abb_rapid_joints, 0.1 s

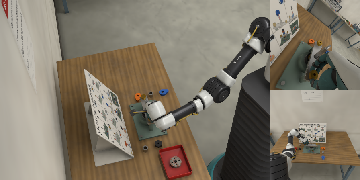R joints 42 -5 49 -38 -107 111, 534 -292 110, 0 0 -100, -40 -92 0, 17, tips 10 31 123, 24 62 124, 5 64 125, -10 41 58, -21 41 53. Torso joints 447. Base. Camera 1062 681 1562, -28 -61 -74, -88 48 -5
MoveAbsJ [42.1,-4.6,49.4,-37.7,-106.7,110.9], vmax, fine, tool0;
g_MoveTo 16.6;
Set_thumb [10.0,31.3,123.5];
Set_index [24.5,61.5,124.2];
Set_middle [4.9,64.2,124.5];
Set_ring [-9.7,40.7,57.9];
Set_little [-21.4,40.7,52.5];
Set_torso [446.5];
Set_base [0.0,0.0,0.0];

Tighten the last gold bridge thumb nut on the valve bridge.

MoveAbsJ [41.7,-4.5,50.1,-37.7,-107.1,110.7], vmax, fine, tool0;
g_MoveTo 2.2;
Set_thumb [13.5,38.8,121.0];
Set_index [23.5,58.2,123.3];
Set_middle [4.9,60.5,123.4];
Set_ring [-9.7,41.9,56.5];
Set_little [-21.5,41.6,51.2];
Set_base [-0.1,0.1,0.0];
